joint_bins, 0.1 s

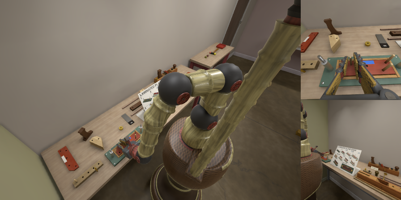R joints -54 -6 82 94 -107 50 -12, 439 213 67, 78 -17 -60, -22 -98 0, 19. Torso joints 344. Base. Camera 50 516 914, 36 -63 -69, -86 -51 2

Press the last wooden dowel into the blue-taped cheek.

128 128 128 128 128 128 128 37 128 128 128 128
